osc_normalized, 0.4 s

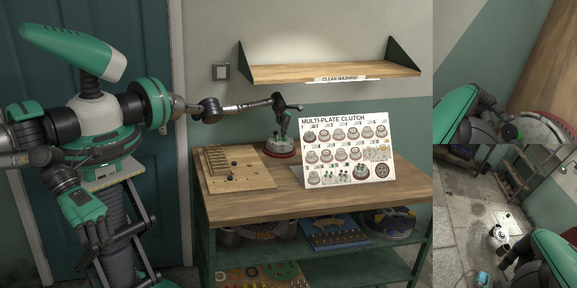R 485 -202 278, 13 2 -99, 97 21 13, 5, tips 15 32 125, 16 61 126, 7 43 74, -10 40 66, -21 39 59. L 136 904 102, -1 0 -100, 35 -94 -1, 15, tips 16 -25 125, 16 -68 126, 7 -43 73, -10 -41 65, -22 -39 58. Base. Camera 1076 -389 801, -67 59 -44, 66 75 0

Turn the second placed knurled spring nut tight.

[0.000, 0.000, 0.000, 0.000, 0.000, 0.000, 0.89, 0.000, 0.000, 0.000, 0.000, 0.000, 0.000, 0.000, 0.000, 0.000, 0.000, 0.000, 0.000, 0.000, 0.000, 0.000, 0.007, -0.002, 0.004, -0.002, -0.013, -0.012, 0.82, -0.004, -0.006, 0.001, -0.001, 0.041, 0.000, 0.000, 0.000, 0.000, 0.000, 0.000, 0.000, 0.000, 0.000, 0.000, 0.000, 0.000, 0.000]
